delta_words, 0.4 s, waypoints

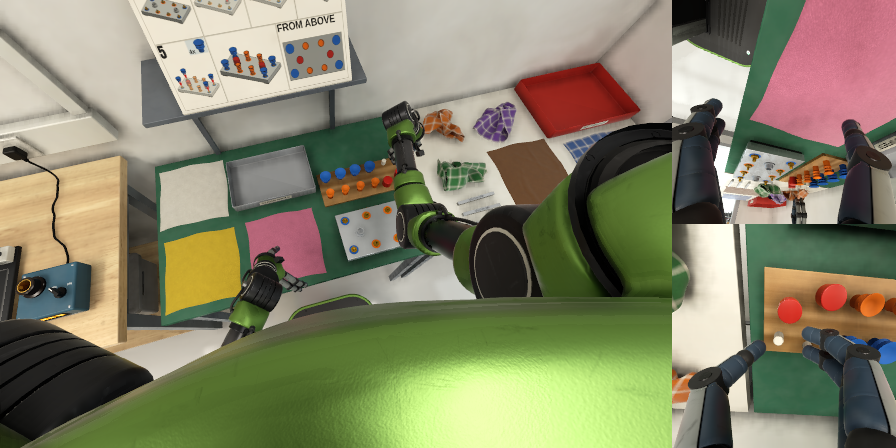R 242 837 588, 0 100 -1, -90 0 -43, 39, tips 0 -29 145, 12 28 147, -12 28 147. L -149 847 181, 28 94 20, -58 0 82, 126, tips 0 75 145, 12 -74 147, -12 -74 147. Base. Head -15 69. Camera 1730, 0 93 36, 100 0 0

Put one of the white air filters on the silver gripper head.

R right 2 down 17 away 24 tipaway 0 open 1t500499500i500500500m500500500 L right 0 B500500500
